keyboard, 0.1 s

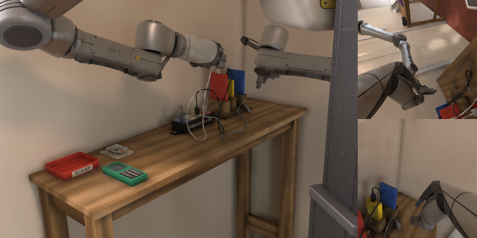R 265 332 1363, -24 90 36, 59 -16 79, 13, tips 15 31 134, 16 74 137, 6 47 80, -11 43 71. L 88 230 1164, 30 42 86, -94 0 33, 5, tips 16 -36 134, 17 -66 135, 7 -47 80, -11 -43 71. Base. Camera 449, -1 31 95, 100 4 0

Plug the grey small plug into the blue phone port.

R> a3 f12 w1 i1 e3 j2 x1
